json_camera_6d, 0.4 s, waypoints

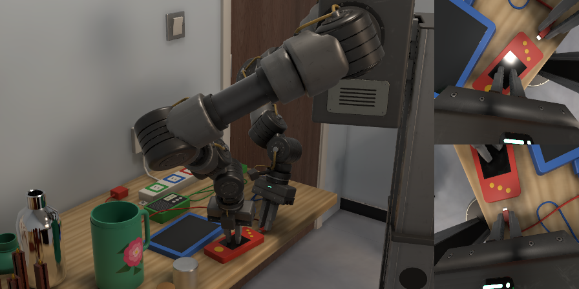R 129 216 1616, -24 96 12, -70 -26 67, 12. L 42 238 1532, 8 77 64, 97 10 -23, 14. Base. Camera 811, 0 -93 -36
{"right": {"position": [0.129, 0.216, 1.616], "rotation": [-0.673, -0.077, -0.735, -0.699, -0.256, 0.667], "gripper": 0.012}, "left": {"position": [0.042, 0.238, 1.532], "rotation": [0.239, -0.634, 0.736, 0.968, 0.096, -0.232], "gripper": 0.014}, "base": [0.000, 0.000, 0.000]}

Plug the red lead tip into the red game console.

{"right": {"position": [0.122, 0.218, 1.611], "rotation": [-0.674, -0.077, -0.735, -0.699, -0.255, 0.667], "gripper": 0.000}, "left": {"position": [0.043, 0.246, 1.536], "rotation": [0.237, -0.635, 0.735, 0.968, 0.093, -0.232], "gripper": 0.014}, "base": [0.000, 0.000, 0.000]}
